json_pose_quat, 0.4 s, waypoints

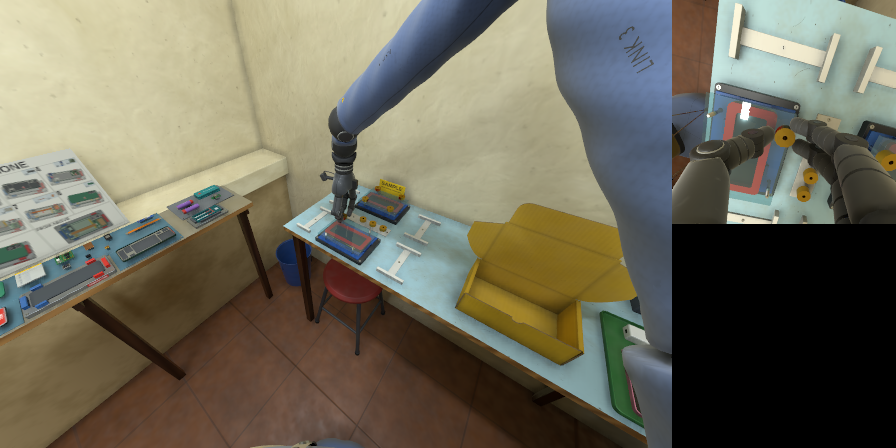R 806 64 67, 0 -1 -100, 94 -33 0, 21, tips 0 -24 177, 15 17 178, -15 22 178. Base. Camera 141 9 580, 76 9 -64, 12 -99 0
{"arm": {"position": [0.806, 0.064, 0.067], "rotation": [0.001, 0.817, 0.577, -0.003], "gripper": 0.021, "thumb": [0.000, -0.024, 0.177], "index": [0.015, 0.017, 0.178], "middle": [-0.015, 0.022, 0.178]}, "base": [0.000, 0.000, 0.000]}

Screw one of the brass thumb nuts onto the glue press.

{"arm": {"position": [0.806, 0.065, 0.067], "rotation": [0.002, 0.957, 0.291, 0.000], "gripper": 0.002, "thumb": [0.000, -0.019, 0.176], "index": [0.015, 0.014, 0.177], "middle": [-0.015, 0.019, 0.177]}, "base": [0.000, 0.000, -0.001]}
